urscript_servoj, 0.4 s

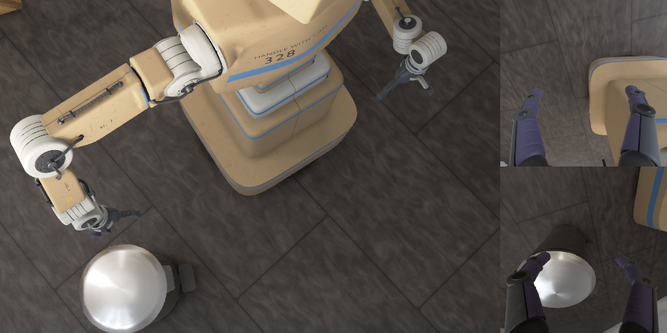R joints 8 99 -67 95 -15 9 11, 167 -600 449, 8 8 -99, 14 99 9, 104, tips 0 -61 146, 0 60 147. L joints -6 10 -11 131 17 -114 87, 257 280 479, -1 0 -100, 0 -100 0, 126, tips 0 75 146, 0 -74 147. Torso joints 209. Camera 485 -386 1875, -18 12 -98, 54 84 1
servoj([0.1458, 1.7229, -1.1740, 1.6501, -0.2646, 0.1538, 0.1925]) # right
rq_move(44) # right
set_thumb([0.000, -0.061, 0.146]) # right
set_index([0.000, 0.060, 0.147]) # right
servoj([-0.0993, 0.1812, -0.1842, 2.2827, 0.2968, -1.9871, 1.5267]) # left
rq_move(0) # left
set_thumb([0.000, 0.075, 0.146]) # left
set_index([0.000, -0.074, 0.147]) # left
set_torso([0.209])

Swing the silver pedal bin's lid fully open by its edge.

servoj([0.1439, 1.5568, -1.2158, 1.5169, -0.0568, 0.2171, 0.3983]) # right
rq_move(98) # right
set_thumb([0.000, -0.051, 0.146]) # right
set_index([0.000, 0.042, 0.147]) # right
servoj([-0.0997, 0.1813, -0.1842, 2.2820, 0.2969, -1.9859, 1.5266]) # left
